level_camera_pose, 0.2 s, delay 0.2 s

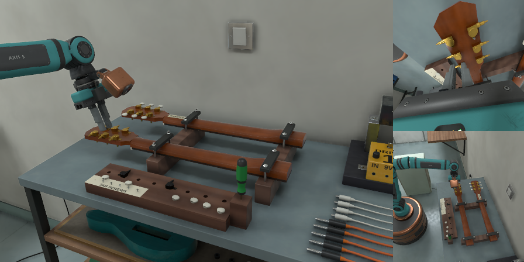R -293 430 986, 28 95 -17, 59 -3 81, 13. Base. Camera 555, -2 42 91, 100 4 0
R427607496528595483559497581013 B500500500

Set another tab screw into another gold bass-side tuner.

R429613472521595475578499562013
